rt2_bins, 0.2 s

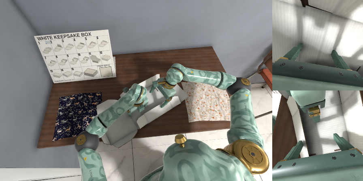R 539 -167 49, 0 41 -91, 100 7 3, 101. L 541 -38 15, 2 0 -100, 9 -100 0, 96. Base. Camera 270 90 764, 45 -21 -87, -46 -89 -2

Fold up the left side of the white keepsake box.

0 128 128 128 128 128 128 23 128 128 127 128 128 128 33 128 128 128
